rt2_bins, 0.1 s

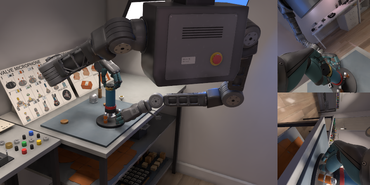R 358 168 37, 67 40 -62, -50 87 2, 5, tips 14 33 124, 15 61 125, 6 44 74, -10 40 66. L 417 201 211, 2 -1 -100, 72 70 1, 41, tips 17 -16 124, 24 -73 125, 6 -72 125, -10 -43 56. Base. Camera -975 498 738, 89 -28 -37, -29 -96 3

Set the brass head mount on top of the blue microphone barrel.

0 128 128 128 128 128 128 241 128 128 128 128 128 128 128 128 128 128 128 128 128 128 128 128 128 128 185 127 130 128 128 127 128 128 126 128 128 128 128 128 128 128
